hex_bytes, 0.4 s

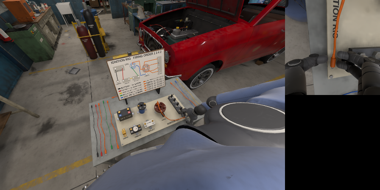R 412 887 402, -12 98 18, -32 -21 92, 23, tips 0 -24 159, 15 21 160, -15 22 160. Base. Camera 1726, 0 79 61, 100 1 0

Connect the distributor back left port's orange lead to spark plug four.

7FB7FF7DC84B801823DAD8008107ED800800800800800800800800800
